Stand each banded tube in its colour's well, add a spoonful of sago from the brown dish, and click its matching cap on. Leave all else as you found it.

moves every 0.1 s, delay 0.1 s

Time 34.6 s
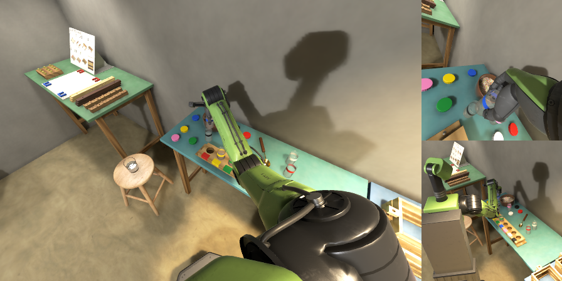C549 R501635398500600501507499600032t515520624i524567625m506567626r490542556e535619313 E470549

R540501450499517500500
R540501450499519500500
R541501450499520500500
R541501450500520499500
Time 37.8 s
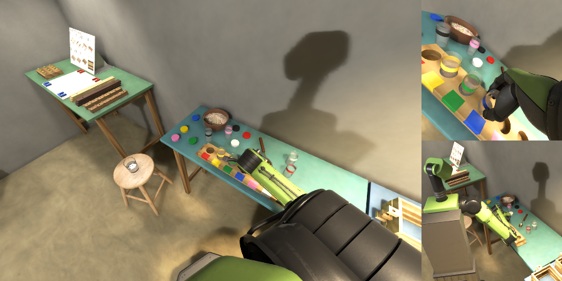C549 R538663353501600501541499591033t515520624i524567625m507567626r490544555e579623276 E470549

Rt501512498i499494499m500494498
R500500500t500504500i500498500m500498500
R500499500t500499500i500501500m500501500
Rt500498500i500502500m500502500
R500497500500501500500t500497500i500503500m500503500
R500489500500505500500t500496500i500504500m500504500
R500479500500509500500t500490500i500513500m500514500r500498504
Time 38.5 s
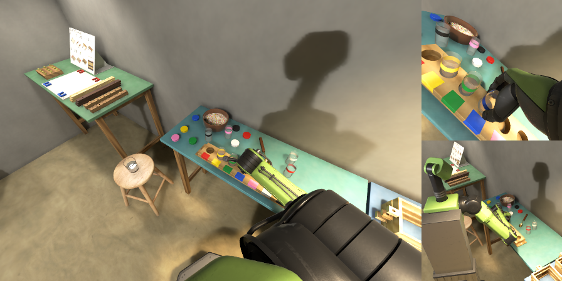C549 R538662353502600501541499591038t515517625i524570626m507570626r490544555e579623276 E470549

R500471500500512500500t500488500i500516500m500517499r500499505
R499469502500514500500t500493500r500499505
R497476511500509500500r500499506
R494486523
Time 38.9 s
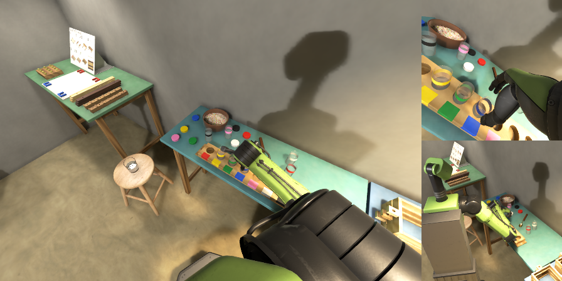C549 R538652353501600501555499583065t515506625i524585626m507586625r490542560e576623282 E470549

R491494538499497500500r500499504
R488498550500494500500r500499502
R486500558500491500500
R485500561500490500500
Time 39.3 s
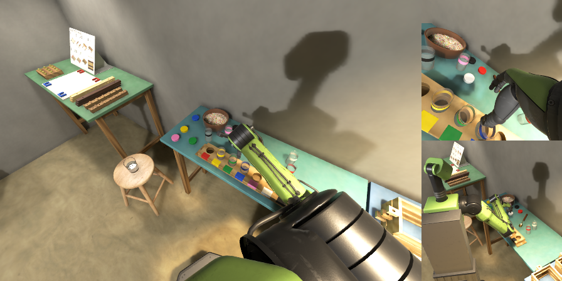C549 R534648371501600500553499585066t515506625i524587626m507588625r490540565e563624297 E470549

R484499562501490501500
R484499561501489501500
R486500558501489500500
R488501553501490500500
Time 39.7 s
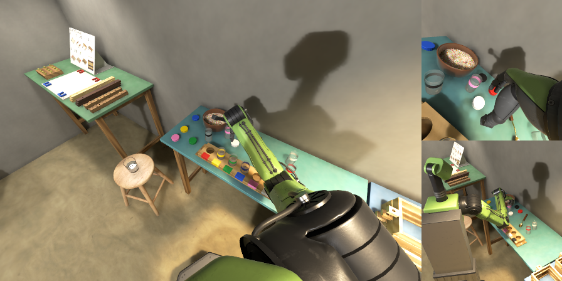C549 R527648393500600499541501591066t515506625i524587626m507588625r490540566e551620308 E470549

R491503540501493501500
R494504526502495500500
R497503513502497500500
hold
